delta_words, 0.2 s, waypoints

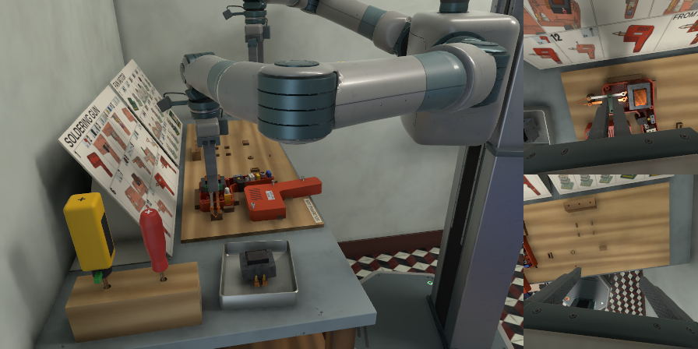R -21 256 1261, 0 100 0, 13 0 99, 128. L -126 403 808, 1 100 0, -16 0 99, 9. Base. Camera 475, -1 43 90, 100 3 0

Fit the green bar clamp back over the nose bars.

R right 1 near 1 L down 6 near 1 tipaway 0 close 9 B500500500
